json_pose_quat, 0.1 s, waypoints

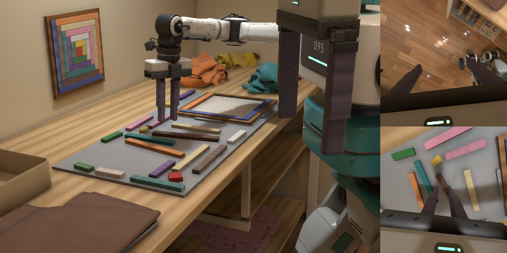R 445 -328 70, 6 3 -100, -92 -39 -7, 30. L 369 450 301, 0 0 -100, 0 -100 0, 128. Base. Camera 620 998 507, -17 -93 -33, -98 19 -2
{"right": {"position": [0.445, -0.328, 0.070], "rotation": [0.031, -0.833, 0.552, -0.016], "gripper": 0.030}, "left": {"position": [0.369, 0.450, 0.301], "rotation": [0.000, -1.000, 0.000, 0.000], "gripper": 0.128}, "base": [0.000, 0.000, 0.000]}

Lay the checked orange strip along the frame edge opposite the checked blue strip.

{"right": {"position": [0.468, -0.286, 0.067], "rotation": [0.019, -0.873, 0.487, -0.008]}}
